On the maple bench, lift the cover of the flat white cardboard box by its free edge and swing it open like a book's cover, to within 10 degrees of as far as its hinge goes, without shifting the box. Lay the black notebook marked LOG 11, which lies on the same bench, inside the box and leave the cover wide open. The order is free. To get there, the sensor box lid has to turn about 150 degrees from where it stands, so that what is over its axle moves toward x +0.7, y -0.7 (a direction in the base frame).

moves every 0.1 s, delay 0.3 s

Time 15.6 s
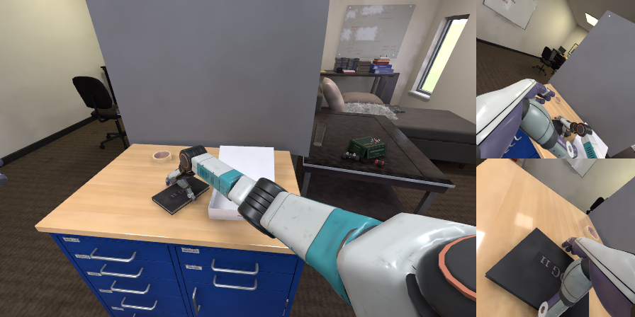C531 R441634400505600501422503562093t515469609i521624605m504626609r487626605l470620583e512578324 L410540305564526572576491435093t515510622i521397619m504395623r487394619l472399598e386580193

Rt500503502i500495504m500496503r500498502l501497503
R502499500t500505505i500492506m500493506r500494505l502494506
Rt500510507i500489508m500490508r500491507l502492508
Rt500511507i500491506m500489508r500489508l501492508
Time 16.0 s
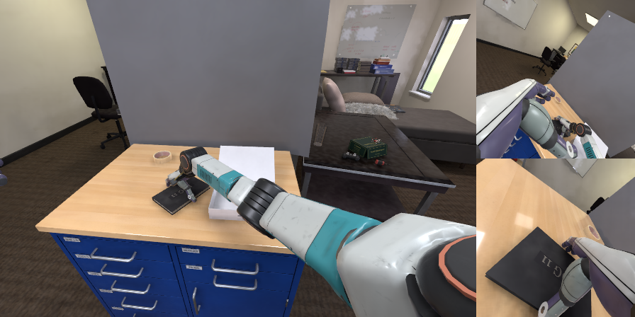C531 R441635400505600501422503562093t515469609i521624605m504626609r487626605l470619583e512579324 L410540305564526572576491435093t515510622i521397619m504395623r487394619l472399598e386580193

R500500499t500509506i500498501m500494504
Rt501512507i500494502m500498499r500499500
Rt501521508i500489504m500496499r500497501
Rt502530510i499483506m501492501r501495502
